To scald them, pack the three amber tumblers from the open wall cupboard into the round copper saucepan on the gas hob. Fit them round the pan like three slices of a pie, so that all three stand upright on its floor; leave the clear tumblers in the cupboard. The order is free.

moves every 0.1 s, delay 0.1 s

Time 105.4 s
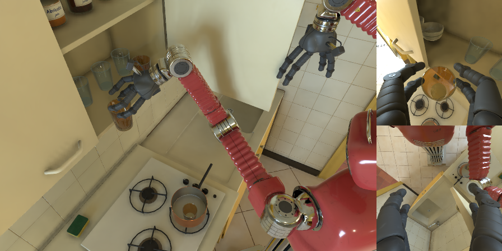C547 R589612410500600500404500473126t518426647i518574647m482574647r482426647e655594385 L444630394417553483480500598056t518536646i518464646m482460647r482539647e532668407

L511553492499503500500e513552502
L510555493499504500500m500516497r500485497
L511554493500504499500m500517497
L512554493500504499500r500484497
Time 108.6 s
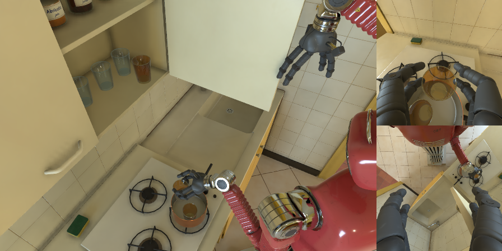C547 R589612410500600500404500473126t518426647i518574647m482574647r482426647e655594385 L488754395419554522526500597056t518536646i518464646m482462647r482539647e579762325

L500506500500501500500r500469493
L499515500500504500500r500469492
L499525500501508500500m500531492r500468492
L499533499501510500500
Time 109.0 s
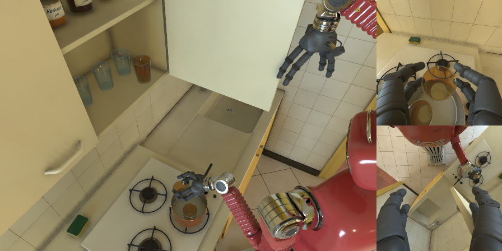C547 R589612410500600500404500473126t518426647i518574647m482574647r482426647e655594385 L488761396420554526531500595056t518536646i518464646m482462647r482539647e578762319

L500537498500510500500m500532492
L500533498500508500500r500467491
L501528499500505500500
L501521500500503500500m500533492
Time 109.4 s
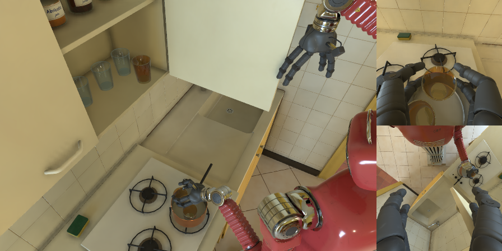C547 R589612410500600500404500473126t518426647i518574647m482574647r482426647e655594385 L488775395423553535542500591056t518536646i518464646m482462647r482539647e577760308

L501515500m500533491r500466490
L500509500
L500506500m500534491r500465490
hold
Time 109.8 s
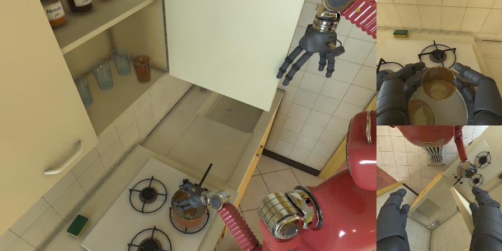C547 R589612410500600500404500473126t518426647i518574647m482574647r482426647e655594385 L488781396424554536543500590056t518536646i518464646m482462647r482538647e577760306

Lm500535491r500465490
hold
Lm500536490r500464489
hold
Lt500512500i500488500m500487500r500513500
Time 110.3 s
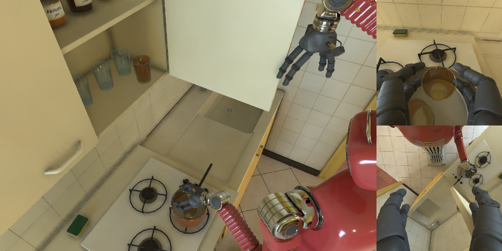C547 R589612410500600500404500473126t518426647i518574647m482574647r482426647e655594385 L488781396424554536543500590056t518536646i518464646m482462647r482538647e577760306

Lm500484500r500516500
Lm500484499
Lt500503500m500491499
Lm500501499r500499499
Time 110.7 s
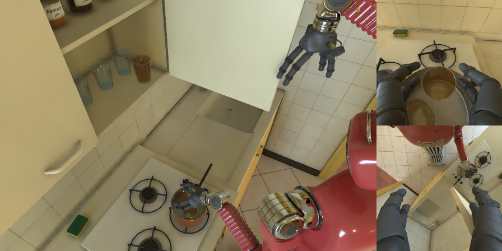C547 R589612410500600500404500473126t518426647i518574647m482574647r482426647e655594385 L488781396424553536543500590078t518547646i518454646m482449647r482551647e577760306

Lm500505500r500495500
Lm500505500
hold
Lm500502500
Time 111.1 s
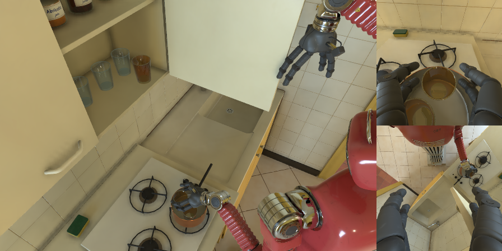C547 R589612410500600500404500473126t518426647i518574647m482574647r482426647e655594385 L488781396424554536543500590079t518548646i518452646m482450646r482549647e577760306

Lr500499500
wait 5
L500499500
hold
hold
L500491500t500503500i500497500m500498500r500502500
L500483500e501501504
L500478501e500501506
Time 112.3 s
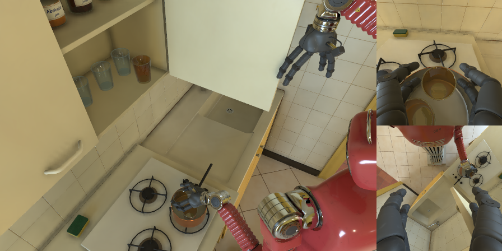C547 R589612410500600500404500473126t518426647i518574647m482574647r482426647e655594385 L488780396424554536543500590081t518548646i518452646m482452646r482548647e577760306

L499475503501499501500e498502509
L496464507501497502500r500501500
L495452511501495503500
L494445514501495503500
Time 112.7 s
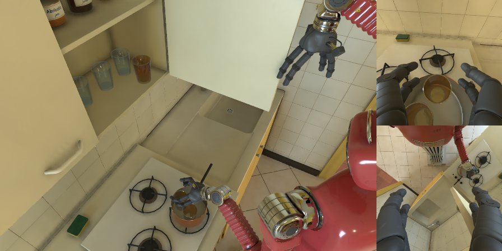C547 R589612410500600500404500473126t518426647i518574647m482574647r482426647e655594385 L487769397422552535541500591085t518551646i518450646m482450646r482550647e576761311

L494445515501495503500
L493444515501495504500
L493445515501494504500e486498550
L493444515501494504500e485495553
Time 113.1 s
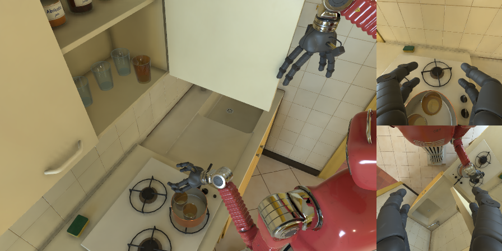C547 R589612410500600500404500473126t518426647i518574647m482574647r482426647e655594385 L484746403418548530535500594085t518551646i518450646m482450646r482550647e570763328

L494444516502495504500
L493445516502496504500
L492445517501498504500
L491445518501500504500
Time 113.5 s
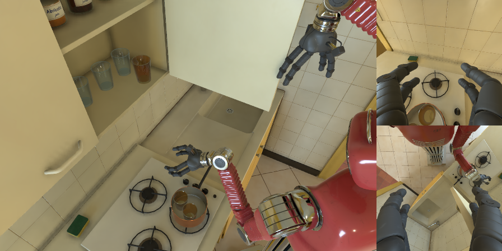C547 R589612410500600500404500473126t518426647i518574647m482574647r482426647e655594385 L481723410413543525528500596085t518551646i518450646m482450646r482550647e562759350

L491446519501501504500
L491446519501501504500
L491447519501501503500
L491445519501501503500
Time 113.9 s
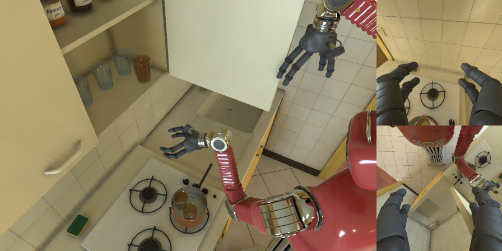C547 R589612410500600500404500473126t518426647i518574647m482574647r482426647e655594385 L477701418411538526528500596085t518551646i518450646m482450646r482550647e552750370

L491445518501502504500
L492444516501502503500
L493443514501503502500
L494442511501504502500e490455534
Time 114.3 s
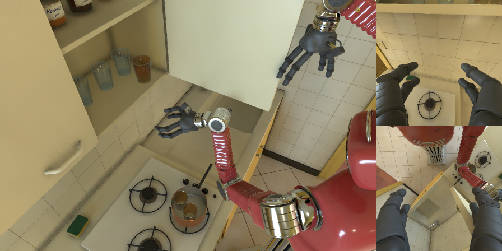C547 R588612410500600500404500473126t518426647i518574647m482574647r482426647e655594385 L473675427410534528530500595085t518551646i518450646m482450646r482550647e541730390

L494442510501504502500e497452534
L495444509501504501500e498451530
L495443509501504501500e503447528
L495442508501504501500e502446524
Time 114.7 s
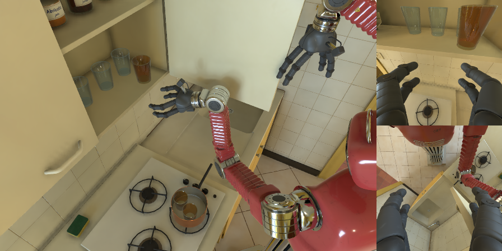C547 R589612410500600500404500473126t518426647i518574647m482574647r482426647e655594385 L471652432411532534535500594085t518551646i518450646m482450646r482550647e541709403

L495442509500504501500
L493446511500505501500
L488451514500507500500
L478467520500511499500
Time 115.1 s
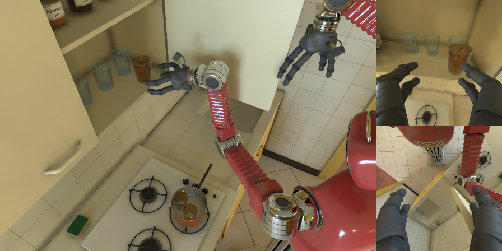C547 R589612410500600500404500473126t518426647i518574647m482574647r482426647e655595385 L468629437414532539542500591085t518551646i518450646m482450646r482550647e538687409

L469482526499515498500
L464493531498518497500e490471498
L466498532498519497500e495468498
L478499532498520496500e499467499
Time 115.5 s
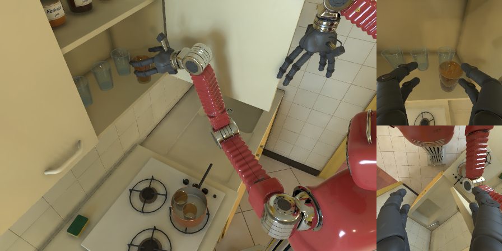C547 R589612410500600500404500473126t518426647i518574647m482574647r482426647e655594385 L457622447423535553557501582085t518551646i518450646m482450646r482550647e534677408

L493499527497518497500e502472499
L501498519498515498500e505477500
L503499512498510498500e503485499
L502500506499505499500e500494499
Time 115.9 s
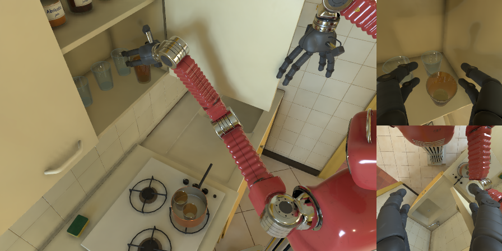C547 R589612410500600500404500473126t518426647i518574647m482574647r482426647e655594385 L452622459441541569576500565085t518551646i518450646m482450646r482550647e534664408

Le500499500
hold
hold
hold
